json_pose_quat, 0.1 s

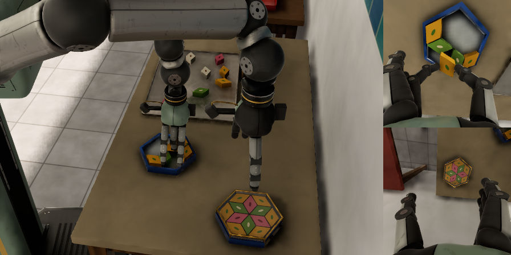R 630 -342 1091, 0 0 -100, 0 100 0, 126, tips 0 -75 145, 23 74 147, 0 74 147, -23 74 147. L 474 -58 877, -1 -1 -100, 15 99 -1, 28, tips 0 24 145, 23 -85 142, 0 -22 146, -23 -89 140. Base. Camera 489 -1002 1741, 2 76 -65, 100 -3 0
{"right": {"position": [0.630, -0.342, 1.091], "rotation": [0.001, 0.000, -1.000, 0.000], "gripper": 0.126, "thumb": [0.000, -0.075, 0.145], "index": [0.023, 0.074, 0.147], "middle": [0.000, 0.074, 0.147], "ring": [-0.023, 0.074, 0.147]}, "left": {"position": [0.474, -0.058, 0.877], "rotation": [0.002, -0.073, -0.997, 0.007], "gripper": 0.028, "thumb": [0.000, 0.024, 0.145], "index": [0.023, -0.085, 0.142], "middle": [0.000, -0.022, 0.146], "ring": [-0.023, -0.089, 0.140]}, "base": [0.000, 0.000, 0.000]}

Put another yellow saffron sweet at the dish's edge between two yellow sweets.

{"left": {"position": [0.468, -0.087, 0.874], "rotation": [-0.001, -0.092, -0.996, 0.011], "gripper": 0.013, "thumb": [0.000, 0.020, 0.144], "index": [0.023, -0.084, 0.142], "middle": [0.000, -0.014, 0.144], "ring": [-0.023, -0.093, 0.137]}}
